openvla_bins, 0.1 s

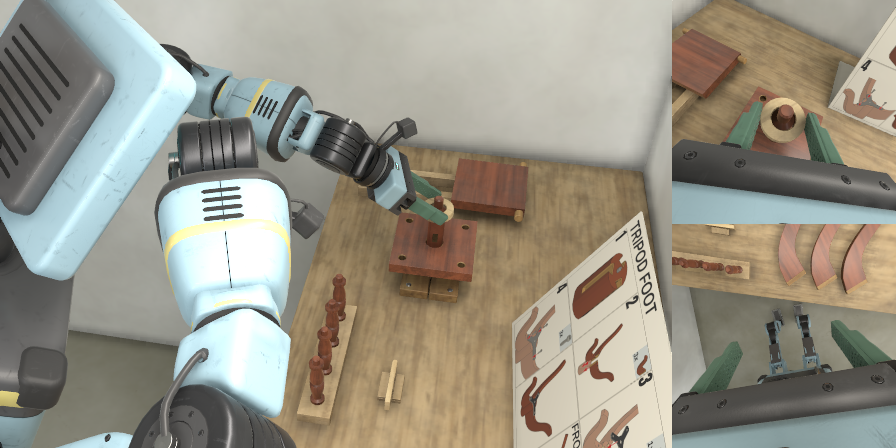R -110 94 911, 1 76 64, 16 64 -76, 110. L 166 -31 1368, 79 43 44, 7 65 -76, 52. Base. Camera 1018, 0 -77 -64

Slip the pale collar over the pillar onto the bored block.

128 128 128 128 128 128 255 128 137 135 127 128 128 98 128 128 128
